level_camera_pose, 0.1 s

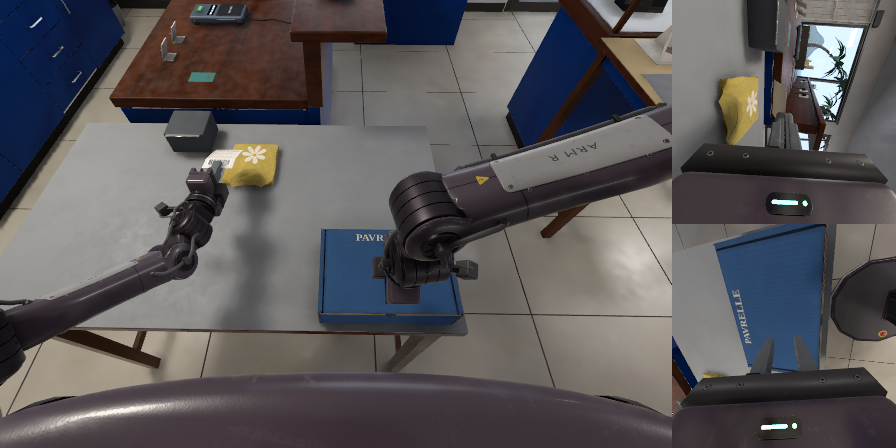R 104 551 238, 0 95 30, -1 30 -95, 29. L -296 590 545, 2 16 99, 0 -99 16, 0. Base. Head 0 57. Camera 720, 0 84 54, 100 0 0
R526638310500595530499530405029 L426647386502516599500401516000 B500500500 E500500

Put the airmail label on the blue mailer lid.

R526638309500595530499530405029 B462455500
